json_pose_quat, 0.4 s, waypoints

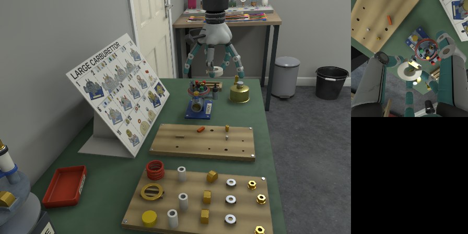R 593 -164 170, 1 0 -100, 13 -99 0, 51, tips 0 -35 146, 89 -29 145, 20 28 147, -19 26 146, -89 -29 145. Base. Camera 298 615 492, 44 -74 -51, -88 -47 -7
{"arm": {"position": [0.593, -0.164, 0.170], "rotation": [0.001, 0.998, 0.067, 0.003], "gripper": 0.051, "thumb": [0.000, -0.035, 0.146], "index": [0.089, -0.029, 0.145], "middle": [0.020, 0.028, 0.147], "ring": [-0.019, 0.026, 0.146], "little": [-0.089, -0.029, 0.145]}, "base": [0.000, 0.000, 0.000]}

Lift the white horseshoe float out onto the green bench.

{"arm": {"position": [0.520, -0.164, 0.117], "rotation": [0.002, 0.989, 0.149, -0.002], "gripper": 0.036, "thumb": [0.000, -0.025, 0.143], "middle": [0.016, 0.018, 0.142], "ring": [-0.015, 0.020, 0.144], "little": [-0.090, -0.029, 0.145]}}
